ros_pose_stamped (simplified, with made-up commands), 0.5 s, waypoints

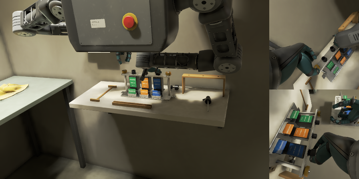R 434 52 148, 71 -44 -55, 54 84 3, 13, tips 14 28 124, 15 67 125, 7 45 63, -10 43 56. L 415 235 208, 1 0 -100, -94 35 -1, 36, tips 15 -21 124, 24 -72 125, 6 -73 125, -10 -40 66. Base. Camera -698 -346 545, 83 40 -38, 39 -91 -10
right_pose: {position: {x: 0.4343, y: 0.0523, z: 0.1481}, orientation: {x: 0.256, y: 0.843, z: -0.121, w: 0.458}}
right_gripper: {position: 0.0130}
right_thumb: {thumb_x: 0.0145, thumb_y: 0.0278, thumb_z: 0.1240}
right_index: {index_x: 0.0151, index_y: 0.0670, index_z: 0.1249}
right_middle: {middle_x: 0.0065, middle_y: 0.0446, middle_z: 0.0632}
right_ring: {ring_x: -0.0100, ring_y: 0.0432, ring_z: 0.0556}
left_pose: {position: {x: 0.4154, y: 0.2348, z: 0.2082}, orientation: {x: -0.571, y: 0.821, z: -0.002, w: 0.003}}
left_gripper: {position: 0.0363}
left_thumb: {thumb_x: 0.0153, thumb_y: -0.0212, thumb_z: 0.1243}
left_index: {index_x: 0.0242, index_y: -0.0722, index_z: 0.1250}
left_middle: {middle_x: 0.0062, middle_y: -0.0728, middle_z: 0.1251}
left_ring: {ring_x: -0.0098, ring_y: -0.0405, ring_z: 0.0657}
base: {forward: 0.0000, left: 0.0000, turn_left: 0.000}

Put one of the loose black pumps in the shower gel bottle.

right_pose: {position: {x: 0.4339, y: 0.0520, z: 0.1471}, orientation: {x: 0.253, y: 0.844, z: -0.123, w: 0.458}}
right_gripper: {position: 0.0260}
right_thumb: {thumb_x: 0.0142, thumb_y: 0.0187, thumb_z: 0.1242}
right_index: {index_x: 0.0148, index_y: 0.0750, index_z: 0.1252}
right_middle: {middle_x: 0.0065, middle_y: 0.0439, middle_z: 0.0700}
right_ring: {ring_x: -0.0100, ring_y: 0.0405, ring_z: 0.0622}
left_pose: {position: {x: 0.4151, y: 0.2346, z: 0.2080}, orientation: {x: -0.571, y: 0.821, z: -0.001, w: 0.003}}
left_gripper: {position: 0.0370}
left_thumb: {thumb_x: 0.0151, thumb_y: -0.0213, thumb_z: 0.1243}
left_index: {index_x: 0.0239, index_y: -0.0729, index_z: 0.1255}
left_middle: {middle_x: 0.0062, middle_y: -0.0734, middle_z: 0.1250}
left_ring: {ring_x: -0.0098, ring_y: -0.0405, ring_z: 0.0658}
base: {forward: 0.0000, left: 0.0005, turn_left: 0.000}
